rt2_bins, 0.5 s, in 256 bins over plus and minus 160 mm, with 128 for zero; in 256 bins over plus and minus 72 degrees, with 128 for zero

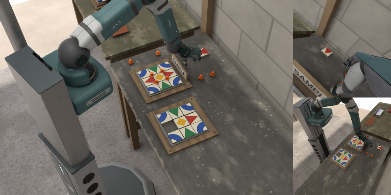R 643 -36 92, 8 10 -99, 97 -24 6, 44, tips 15 7 124, 15 87 125, 6 44 74. Base. Camera -341 -928 1340, 40 53 -75, 74 -67 -7

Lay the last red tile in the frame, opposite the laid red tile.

0 210 159 106 137 129 123 138 128 128 128 128 128 128 128 128 128 128 128 128
